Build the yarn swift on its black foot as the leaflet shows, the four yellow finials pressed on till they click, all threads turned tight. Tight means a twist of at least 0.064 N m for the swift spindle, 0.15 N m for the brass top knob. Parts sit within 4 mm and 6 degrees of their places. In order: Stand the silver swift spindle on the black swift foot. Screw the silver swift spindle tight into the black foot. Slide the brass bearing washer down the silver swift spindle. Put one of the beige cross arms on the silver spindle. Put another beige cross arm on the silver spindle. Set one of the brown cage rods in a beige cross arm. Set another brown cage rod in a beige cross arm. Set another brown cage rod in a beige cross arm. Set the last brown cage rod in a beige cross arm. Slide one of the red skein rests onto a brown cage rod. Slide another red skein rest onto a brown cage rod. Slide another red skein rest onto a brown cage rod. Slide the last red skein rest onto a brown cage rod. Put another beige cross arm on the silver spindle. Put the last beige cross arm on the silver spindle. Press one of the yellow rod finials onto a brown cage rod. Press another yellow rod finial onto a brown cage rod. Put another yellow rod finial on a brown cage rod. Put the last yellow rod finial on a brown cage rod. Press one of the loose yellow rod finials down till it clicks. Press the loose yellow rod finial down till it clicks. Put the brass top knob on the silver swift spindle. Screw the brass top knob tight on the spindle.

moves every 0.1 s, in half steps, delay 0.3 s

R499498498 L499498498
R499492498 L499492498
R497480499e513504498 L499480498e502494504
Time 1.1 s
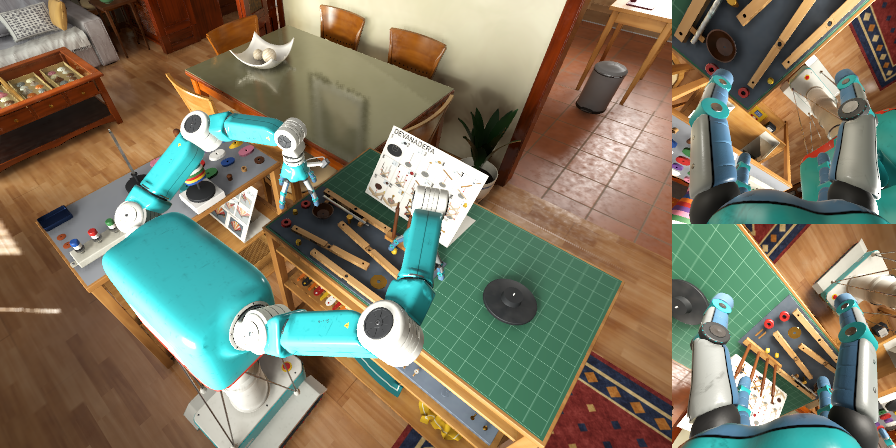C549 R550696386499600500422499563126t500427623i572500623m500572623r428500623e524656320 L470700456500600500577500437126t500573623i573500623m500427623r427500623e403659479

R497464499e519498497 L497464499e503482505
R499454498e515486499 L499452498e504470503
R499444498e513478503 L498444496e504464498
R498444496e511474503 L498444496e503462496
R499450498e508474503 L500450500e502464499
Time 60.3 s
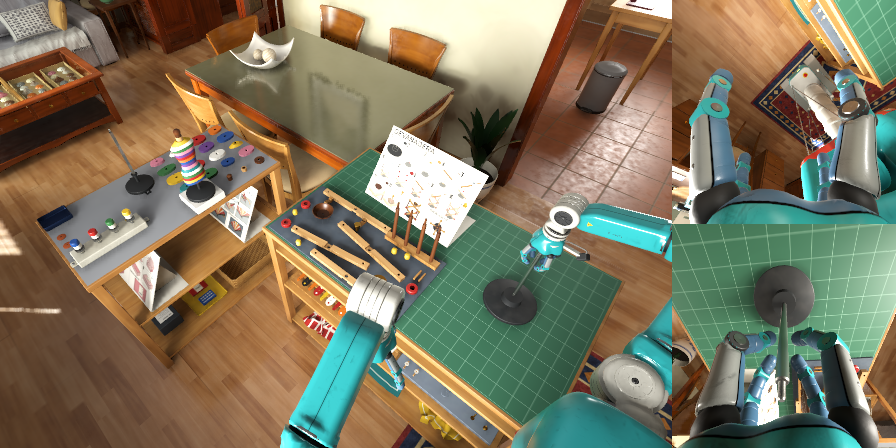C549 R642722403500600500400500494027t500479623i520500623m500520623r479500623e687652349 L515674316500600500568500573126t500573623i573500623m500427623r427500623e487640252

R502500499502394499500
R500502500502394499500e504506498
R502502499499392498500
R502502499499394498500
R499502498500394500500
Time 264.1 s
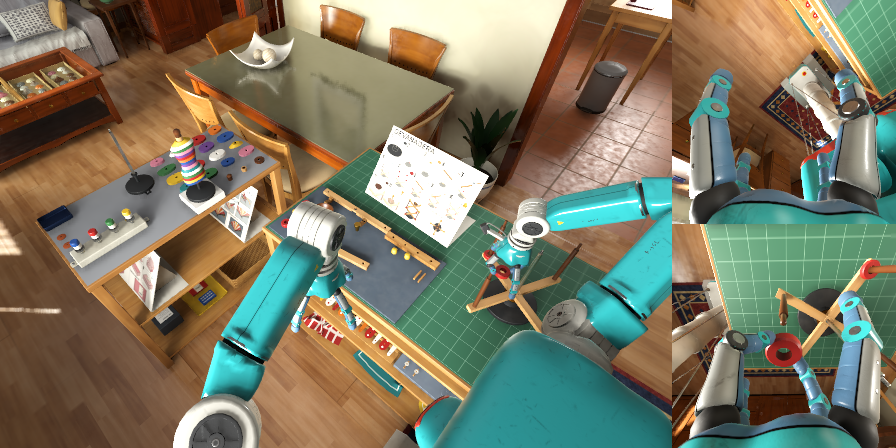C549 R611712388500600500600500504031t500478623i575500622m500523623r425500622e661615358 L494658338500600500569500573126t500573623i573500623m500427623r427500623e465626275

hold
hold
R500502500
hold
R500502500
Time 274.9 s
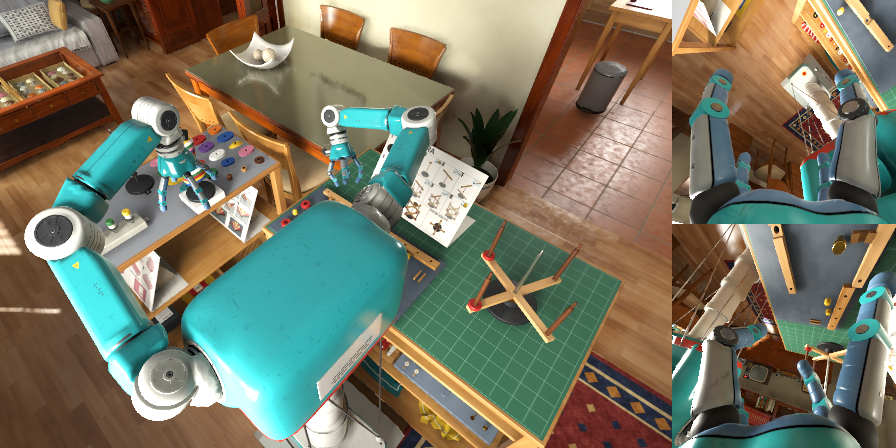C549 R509711478517578440598481504052t500467623i595500610m500532623r407500612e561654469 L409659417501600500569500573126t500573623i573500623m500427623r427500623e383625352

hold
hold
hold
hold
hold
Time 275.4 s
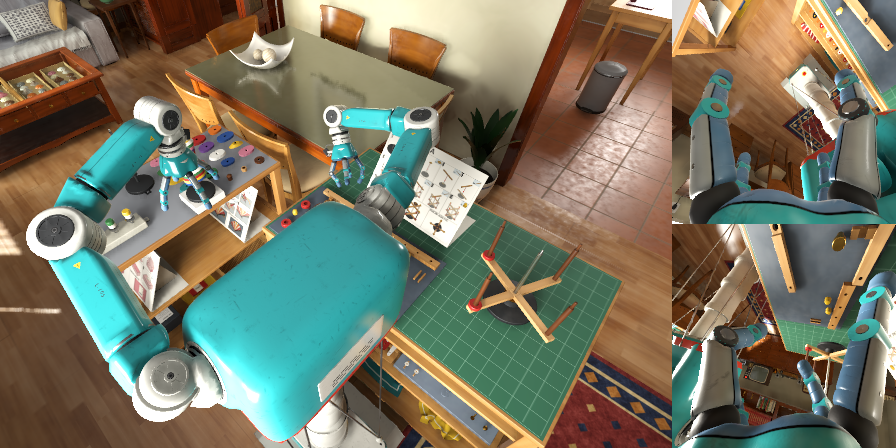C549 R510711477517578440598482504052t500467623i595500610m500532623r407500612e561654469 L410659416500600500569500573126t500573623i573500623m500427623r427500623e383625352

R482512505503490505500t500501500m500499500r498500498 B500500500
R464526505507478510500
R444540509512466514500r498500498
R427552515515456520500r498500498
R417560518516450523500
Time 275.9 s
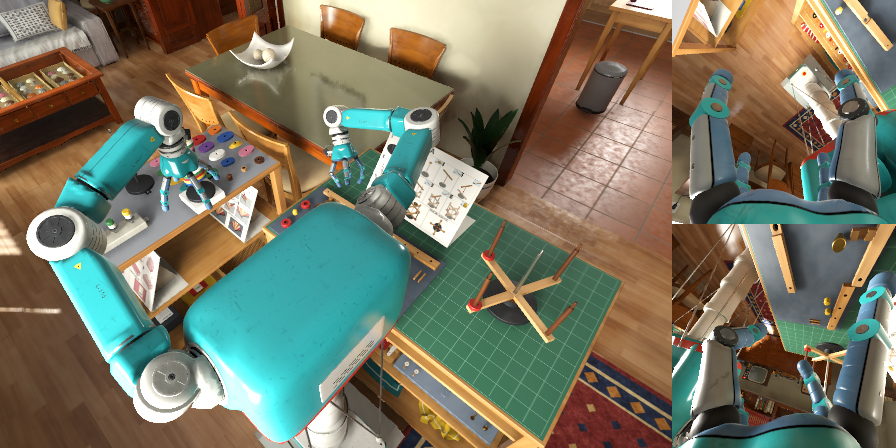C549 R509712477517579442598483507052t500467623i595500610m500532623r408500612e560655470 L411658416500600500569500573126t500573623i573500623m500427623r427500623e383625352

R413564518519446524500
R412566516519446524500
R413566515519446524500
R413566518519446524500
R413566518517446525500
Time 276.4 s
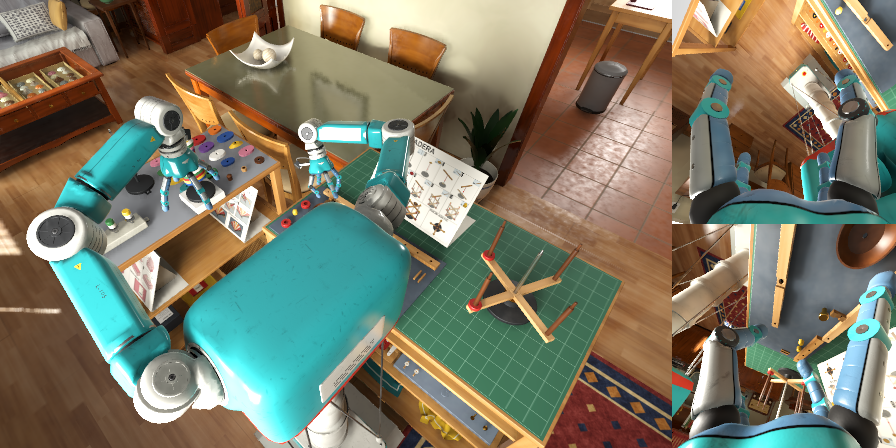C549 R489727482522590461589498546050t500468623i595500610m500531623r410500614e544668475 L411658416500600500569500573126t500573623i573500623m500427623r427500623e383625352

R412568516517446525500
R412566516520446526500
R419564517519450524500
R430562516515456521500
R455556509510470515500
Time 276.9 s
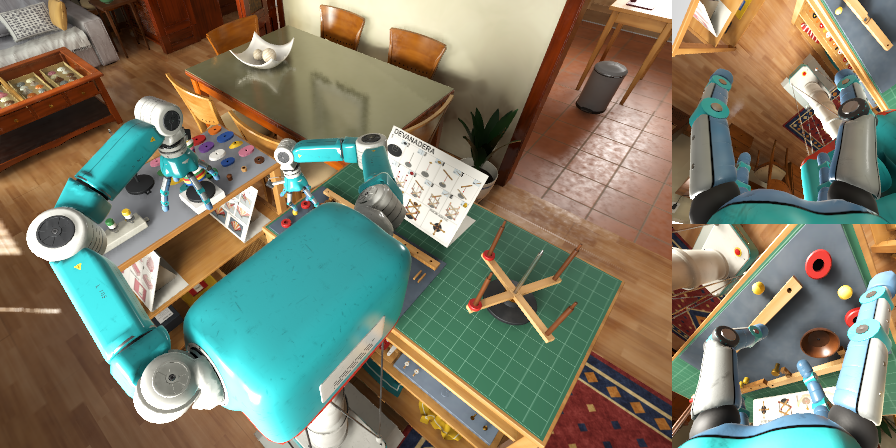C549 R462749487512599488550504586050t500468623i595500610m500531623r410500614e523682475 L411658415500600500569500573126t500573623i573500623m500427623r427500623e383625352

R479546504506486508500
R494526501502496504500
hold
R501498497500500500500
hold
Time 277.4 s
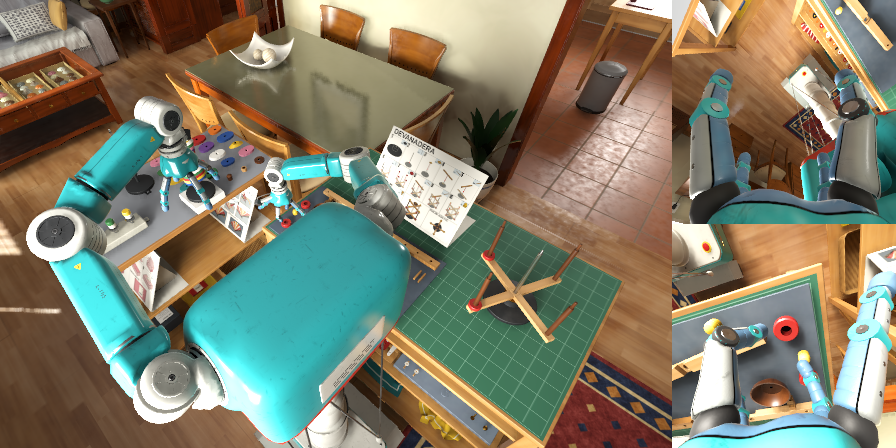C549 R449763490501600500523500597050t500468623i595500610m500531623r410500614e515688472 L411658416500600500569500573126t500573623i573500623m500427623r427500623e383625352

hold
R502496499
hold
hold
hold
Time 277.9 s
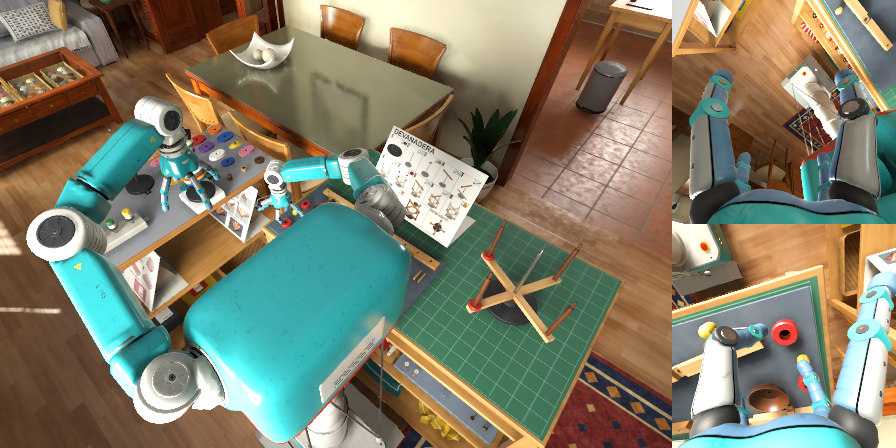C549 R448764490500600500523500597050t500468623i595500610m500531623r410500614e515689471 L411658416500600500569500573126t500573623i573500623m500427623r427500623e383625352

hold
R502494499
R502492499
hold
hold
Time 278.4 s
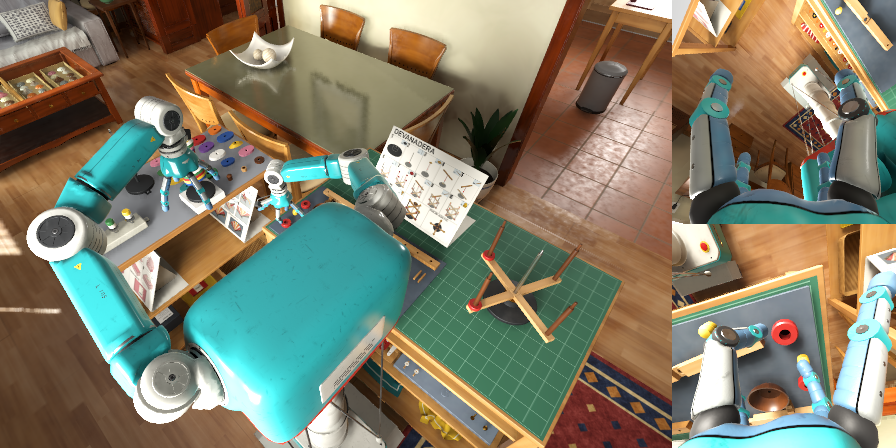C549 R448764490500600500523500597050t500468623i595500610m500531623r410500614e515689471 L411658416500600500569500573126t500573623i573500623m500427623r427500623e383625352

R504512500
R505528502
R504532500
R504528503
R503526501
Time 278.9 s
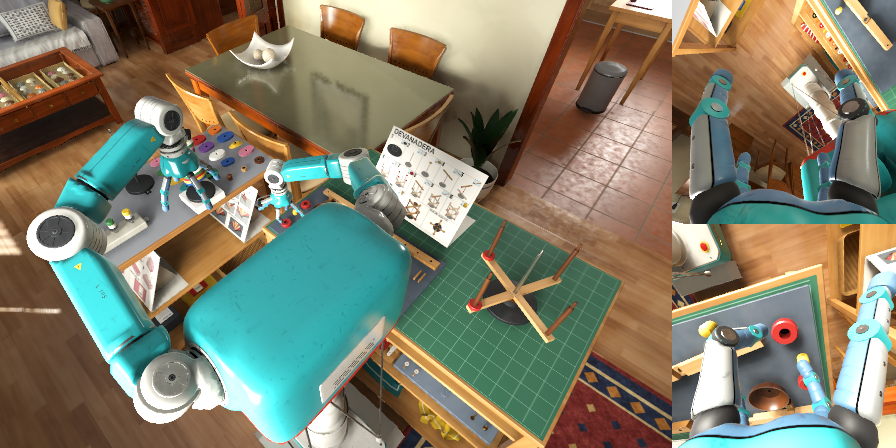C549 R449765491500600500523500597050t500468623i595500610m500531623r410500614e515689471 L411658416500600500569500572126t500573623i573500623m500427623r427500623e383625352

R502522499501500502500
R502516499
R502512499
R501508497
R501504497
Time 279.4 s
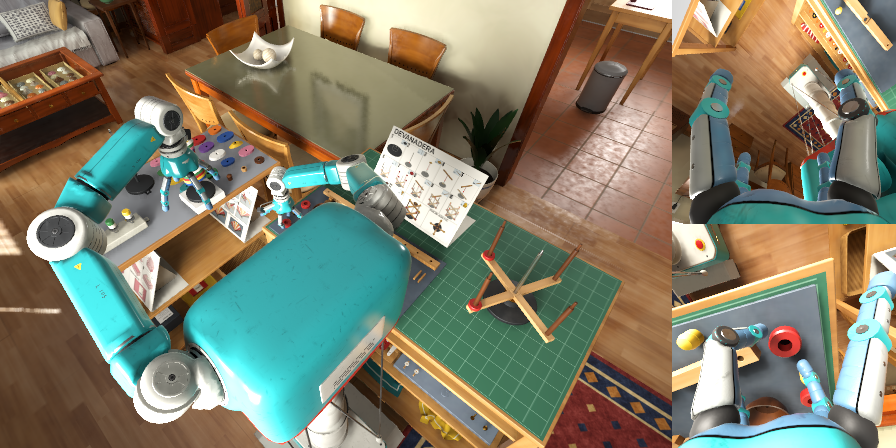C549 R449773491500600500523500597050t500468623i595500610m500531623r410500614e513693469 L411658416500600500569500572126t500573623i573500623m500427623r427500623e383625352

R502502499
hold
hold
hold
Rt500505500i501500499m500495500r494500495
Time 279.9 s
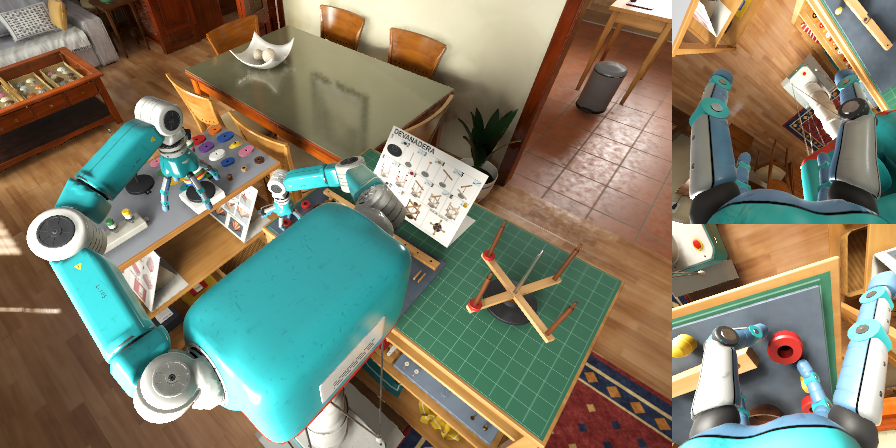C549 R450776491500600500523500597050t500468623i595500610m500531623r410500614e513694469 L411658416500600500569500572126t500573623i573500623m500427623r427500623e383625352

hold
Rt500505500m500495500
Rt500505500m500495500r497500497
Rt500505500m500495500
Rt500505500m500495500
